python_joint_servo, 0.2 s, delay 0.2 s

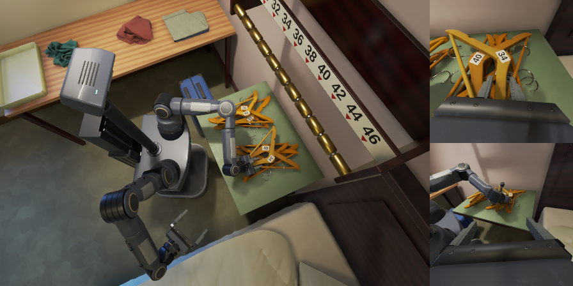R joints 73 2 -2 112 45 96 40, 264 -384 1017, 58 72 -38, 77 -64 -4, 110. L joints -7 87 49 82 48 -92 109, 587 -57 795, 75 32 -58, 32 -94 -11, 37. Torso joints 452. Base. Camera 391 -331 1966, -5 32 -95, 100 3 -4
right.servo_j([1.279, 0.029, -0.043, 1.959, 0.777, 1.677, 0.705])
right.gripper.move(0.110)
left.servo_j([-0.130, 1.525, 0.856, 1.423, 0.837, -1.613, 1.902])
left.gripper.move(0.037)
torso.move(0.452)
base.move(0.000, 0.000, 0.000)

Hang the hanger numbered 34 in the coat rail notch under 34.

left.servo_j([-0.127, 1.532, 0.849, 1.417, 0.831, -1.605, 1.904])
left.gripper.move(0.000)
